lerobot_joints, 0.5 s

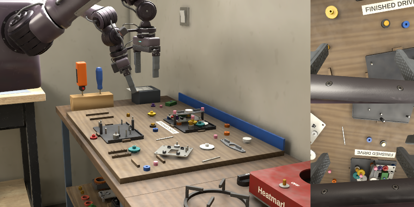R joints 130 29 -120 100 -76 32 155, 489 -145 252, 0 0 -100, 0 100 0, 110. L joints 113 22 -112 103 -61 1 -33, 523 21 167, 31 -14 -94, -41 -91 0, 110. Torso joints 727. Base. Camera -254 -1377 487, 52 82 -24, 84 -54 -1
{"right_j1.pos": 130.2, "right_j2.pos": 29.3, "right_j3.pos": -120.2, "right_j4.pos": 99.9, "right_j5.pos": -75.8, "right_j6.pos": 32.1, "right_j7.pos": 155.4, "right_grip.pos": 100, "left_j1.pos": 113.0, "left_j2.pos": 22.0, "left_j3.pos": -112.4, "left_j4.pos": 103.1, "left_j5.pos": -60.9, "left_j6.pos": 0.9, "left_j7.pos": -32.9, "left_grip.pos": 100, "t1.pos": 727.3, "forward.pos": 0.0, "left.pos": 0.0, "turn_left.pos": 0.0}

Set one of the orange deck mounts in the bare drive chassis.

{"right_j1.pos": 126.6, "right_j2.pos": 24.3, "right_j3.pos": -128.9, "right_j4.pos": 88.5, "right_j5.pos": -71.7, "right_j6.pos": 34.8, "right_j7.pos": 125.8, "right_grip.pos": 100, "left_j1.pos": 111.4, "left_j2.pos": 27.0, "left_j3.pos": -116.7, "left_j4.pos": 101.9, "left_j5.pos": -53.9, "left_j6.pos": 4.1, "left_j7.pos": -54.4, "left_grip.pos": 100, "t1.pos": 727.8, "forward.pos": -0.2, "left.pos": 0.1, "turn_left.pos": 0.0}
